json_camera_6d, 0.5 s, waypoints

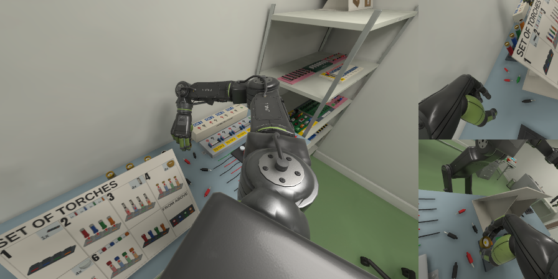R -92 23 659, 1 72 69, -16 68 -71, 22, tips 15 27 124, 24 65 125, 6 64 125, -10 41 60, -21 40 54. L -558 262 289, 0 72 70, -2 70 -72, 13, tips 15 -27 124, 15 -66 125, 7 -44 74, -10 -40 66, -21 -39 60. Base. Head -59 44. Camera 623, 0 -72 -70
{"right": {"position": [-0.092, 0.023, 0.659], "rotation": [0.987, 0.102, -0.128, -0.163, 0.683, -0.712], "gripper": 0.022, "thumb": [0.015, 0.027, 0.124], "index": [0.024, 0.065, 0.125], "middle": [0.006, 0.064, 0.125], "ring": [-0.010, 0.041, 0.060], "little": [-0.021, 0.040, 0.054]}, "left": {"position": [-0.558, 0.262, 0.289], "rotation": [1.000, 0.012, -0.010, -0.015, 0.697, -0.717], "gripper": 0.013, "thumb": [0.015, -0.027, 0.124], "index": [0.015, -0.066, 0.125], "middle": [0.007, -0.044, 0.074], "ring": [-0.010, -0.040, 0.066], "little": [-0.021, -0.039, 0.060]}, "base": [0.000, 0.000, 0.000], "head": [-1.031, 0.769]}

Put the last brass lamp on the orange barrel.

{"right": {"position": [-0.196, 0.035, 0.650], "rotation": [0.908, 0.283, -0.309, -0.418, 0.629, -0.655], "gripper": 0.007, "thumb": [0.016, 0.037, 0.122], "index": [0.023, 0.059, 0.124], "middle": [0.006, 0.061, 0.124], "ring": [-0.010, 0.043, 0.057], "little": [-0.021, 0.042, 0.052]}, "left": {"position": [-0.558, 0.262, 0.289], "rotation": [1.000, 0.018, -0.012, -0.021, 0.697, -0.716], "gripper": 0.012, "thumb": [0.016, -0.027, 0.124], "index": [0.015, -0.066, 0.125], "middle": [0.007, -0.044, 0.074], "ring": [-0.010, -0.040, 0.066], "little": [-0.021, -0.039, 0.060]}, "base": [0.000, -0.001, -0.001], "head": [-1.029, 0.769]}
